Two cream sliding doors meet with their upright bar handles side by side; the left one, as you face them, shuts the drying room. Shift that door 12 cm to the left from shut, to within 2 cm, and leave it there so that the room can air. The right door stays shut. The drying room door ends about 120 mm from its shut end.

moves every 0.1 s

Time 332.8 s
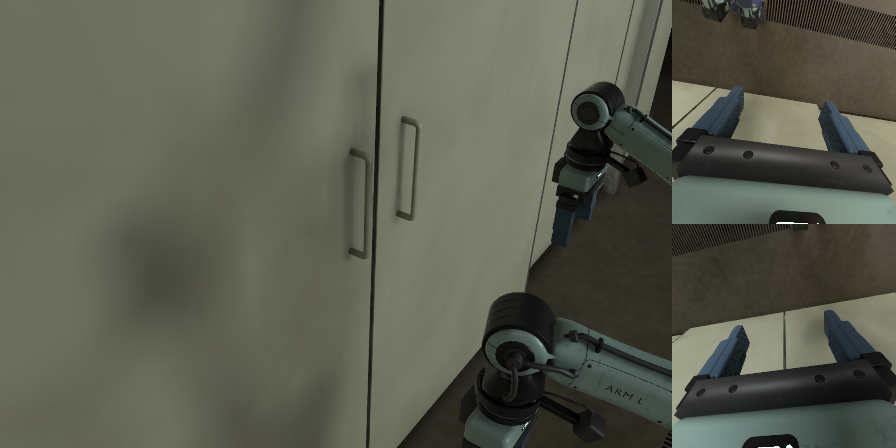C533 R604673511500600500440500420094e653649467 L547679385500600500440500420094e614647365

hold
R494503504502500502500
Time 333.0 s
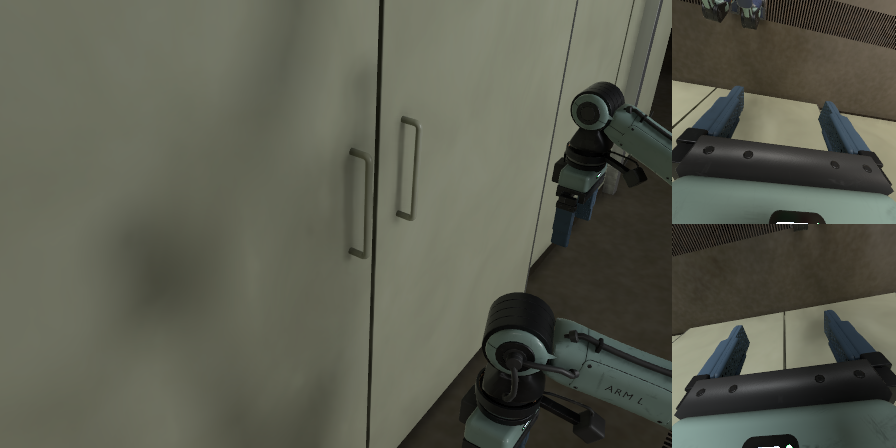C533 R604673511500600500440500420094e653649467 L547679385500600500440500420094e614647365

R485509510504500506500
R472516519508500510500
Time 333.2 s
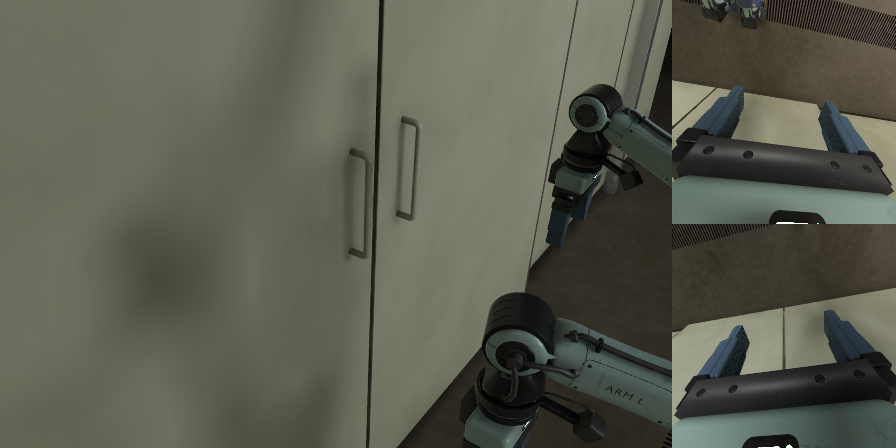C533 R601674513496600503440500420094e653649467 L547679385500600500440500420094e614647365

R461522526511500514500
R453526531513500516500
